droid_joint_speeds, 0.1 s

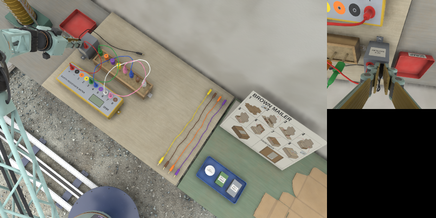R joints -52 54 91 -69 29 112, 755 679 127, 58 0 -82, 0 100 0, 11. Torso joints 155. Camera 419 0 1282, 26 8 -96, 58 -81 9

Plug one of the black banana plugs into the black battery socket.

[0.00, 0.00, 0.00, 0.00, 0.00, 0.00, 0.85, 0.000]
